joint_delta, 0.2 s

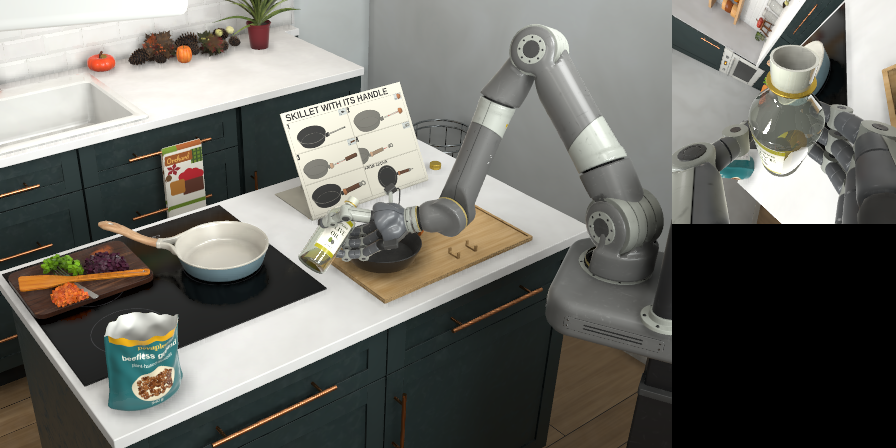R joints 34 40 33 135 1 -67 152, 681 51 1070, 93 25 -28, -11 -53 -84, 64, tips 0 -44 176, 30 39 178, 0 43 178, -30 43 178. Torso joints 844. Base. Camera -102 1642 2099, 38 -78 -49, -90 -44 0

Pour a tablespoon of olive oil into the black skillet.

R578562537495433460553485t500523495i500490499m500485497r500486498 B500500500
